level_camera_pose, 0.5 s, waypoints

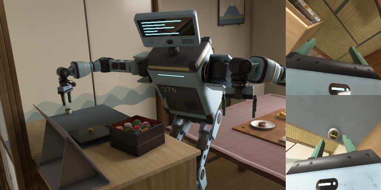R -547 523 1850, 1 100 1, -31 1 -95, 59. L 390 425 1166, 0 100 -1, 93 0 -38, 110. Base. Camera 613, -2 26 97, 100 6 0
R363631712501600501469501405059 L598606542500600499593500462110 B500500500

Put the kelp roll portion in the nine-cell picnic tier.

R363642712 L598606541
